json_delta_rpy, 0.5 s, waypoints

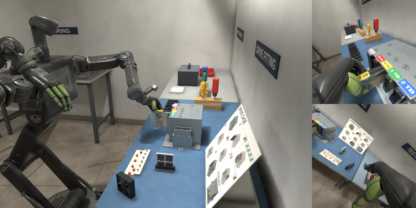R 311 -368 379, 0 0 -100, 100 0 0, 96, tips 15 -12 123, 21 106 124, 4 106 125, -13 107 122, -28 104 102. L 576 164 132, 45 2 -89, -6 -100 -5, 33, tips 15 -23 124, 21 -71 125, 4 -71 125, -13 -71 122, -27 -73 109. Base. Camera 828 -1040 676, -21 91 -37, 98 21 -3

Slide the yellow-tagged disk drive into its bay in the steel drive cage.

{"right": {"position": {"x": -0.3, "y": 0.0, "z": 0.3}}, "left": {"position": {"x": -67.2, "y": -15.6, "z": -10.6}, "rotation": {"roll": -2.2, "pitch": 0.0, "yaw": 3.0}, "thumb": {"thumb_x": 0.0, "thumb_y": 0.1, "thumb_z": 0.1}, "index": {"index_x": -0.2, "index_y": -0.5, "index_z": 0.0}, "middle": {"middle_x": 0.0, "middle_y": -0.3, "middle_z": -0.1}, "ring": {"ring_x": 0.1, "ring_y": 0.0, "ring_z": 0.0}, "little": {"little_x": -0.2, "little_y": 0.2, "little_z": -0.3}}, "base": {"forward": 0.0, "left": 0.1, "turn_left": 0.0}}
